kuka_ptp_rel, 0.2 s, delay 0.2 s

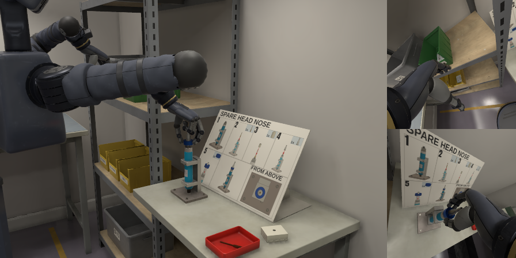R joints 106 55 -111 127 60 -97 121, 470 -273 204, 0 0 -100, 65 -76 0, 29, tips 16 24 125, 24 68 125, 5 68 126, -10 43 56, -22 41 51. L joints 115 45 -75 135 88 -101 88, 385 126 388, 0 0 -100, -100 0 0, 96, tips 15 12 123, 21 -106 124, 4 -106 125, -13 -107 122, -28 -104 102. Torso joints 673. Base. Camera -326 -1102 532, 68 69 -25, 71 -71 -1

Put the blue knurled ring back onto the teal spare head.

R: PTP_REL {A1 0.08, A2 7.47, A3 0.21, A4 -0.44, A5 1.37, A6 14.99, A7 -24.92}
R: GRIP(41.0)
R: SET_thumb({thumb_x -0.2, thumb_y -2.0, thumb_z 0.0})
R: SET_index({index_x -1.0, index_y 2.0, index_z 0.1})
R: SET_middle({middle_x 1.0, middle_y 1.9, middle_z 0.0})
R: SET_ring({ring_x -0.1, ring_y -0.6, ring_z 3.8})
R: SET_little({little_x 0.3, little_y -1.2, little_z 4.9})
L: PTP_REL {A1 -0.14, A2 0.18, A3 -0.06, A4 -0.07, A5 -0.14, A6 0.11, A7 -0.24}
